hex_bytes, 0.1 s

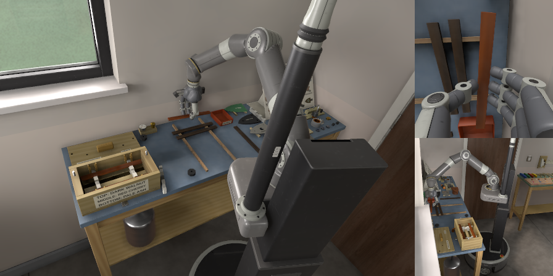R -7 792 1156, -2 100 4, -43 -4 90, 18, tips 0 -22 175, 30 19 178, 0 19 178, -30 18 178. Base. Camera 866, 7 63 77, 99 -11 0

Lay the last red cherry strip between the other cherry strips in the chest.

83B7ED799800800800FB2800800800800800800800800800800800800800800800
